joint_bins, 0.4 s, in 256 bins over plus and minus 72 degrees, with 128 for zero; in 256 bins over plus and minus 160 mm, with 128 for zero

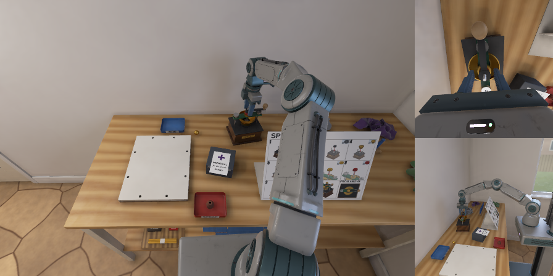R joints 24 62 36 59 -34 68 -90, 725 -89 173, 0 1 -100, -99 -16 0, 44. Torso joints 592. Base. Head -3 49. Camera 2 146 801, 66 -3 -75, -5 -100 0

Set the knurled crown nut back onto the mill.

128 123 130 126 130 135 126 103 128 128 128 128 128 128
